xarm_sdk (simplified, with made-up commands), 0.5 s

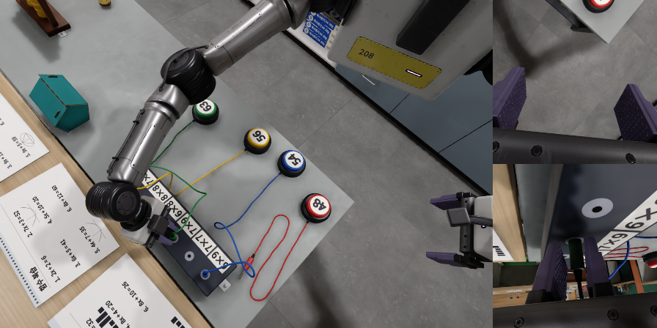R 647 -326 79, -3 52 -85, -100 -6 0, 21. L 454 170 292, -5 -31 -95, -99 -11 8, 94. Base. Camera 728 -180 775, -43 -6 -90, -40 91 13
right.set_servo_cartesian([647.0, -325.6, 78.5, -179.9, 31.3, -86.8])
right.set_gripper_position(193)
left.set_servo_cartesian([454.4, 170.3, 291.7, 175.0, -17.4, -82.3])
left.set_gripper_position(850)
base.move(0.0, 0.0, 0.0)

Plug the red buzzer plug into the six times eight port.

right.set_servo_cartesian([646.7, -328.5, 88.6, -180.1, 31.4, -86.9])
right.set_gripper_position(250)
left.set_servo_cartesian([454.6, 170.0, 291.2, 175.0, -17.4, -82.3])
